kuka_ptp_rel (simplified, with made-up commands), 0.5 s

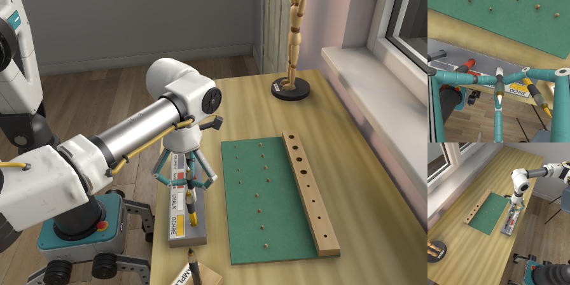R joints 80 70 -77 110 -96 90 -34, 464 -303 815, 0 0 -100, -27 -96 0, 11, tips 0 -10 166, 10 8 166, -11 5 166. Torso joints 266. Base. Camera 499 -843 1411, 4 76 -65, 99 -12 -8

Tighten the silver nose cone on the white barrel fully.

PTP_REL {A1 0.01, A2 0.12, A3 0.11, A4 0.10, A5 0.06, A6 0.09, A7 -0.03}
GRIP(26.9)
SET_thumb({thumb_x 0.0, thumb_y -19.3, thumb_z 6.1})
SET_index({index_x 18.4, index_y 14.6, index_z 9.3})
SET_middle({middle_x -23.3, middle_y 8.5, middle_z 9.8})
